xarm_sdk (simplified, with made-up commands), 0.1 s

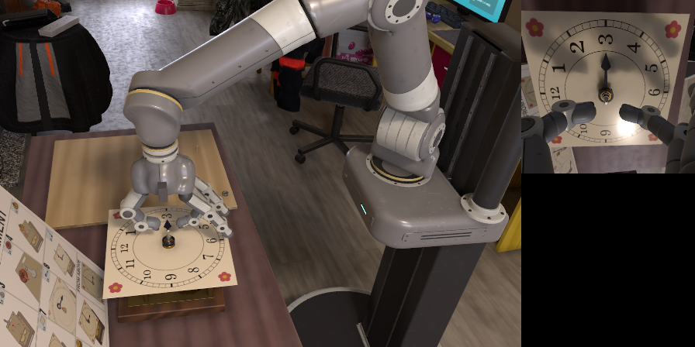R 576 119 987, -4 -5 -100, -100 2 4, 28, tips 0 -27 158, 30 109 169, 0 24 160, -30 111 167. Base. Camera 568 834 1640, -18 -79 -59, -98 17 7
arm.set_servo_cartesian([576.5, 118.5, 986.7, 177.8, -2.7, -91.0])
arm.set_gripper_position(155)
arm.move_thumb(0.0, -27.0, 157.6)
arm.move_index(30.3, 109.5, 168.7)
arm.move_middle(0.0, 24.1, 160.3)
arm.move_ring(-30.3, 110.8, 167.3)
base.move(0.0, 0.0, 0.0)

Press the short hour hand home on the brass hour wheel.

arm.set_servo_cartesian([577.5, 118.3, 997.6, 177.7, -2.7, -91.0])
arm.set_gripper_position(154)
arm.move_thumb(0.0, -26.9, 157.8)
arm.move_index(30.3, 122.5, 158.7)
arm.move_middle(0.0, 24.2, 160.3)
arm.move_ring(-30.3, 122.8, 158.3)
base.move(-0.1, 0.0, 0.0)
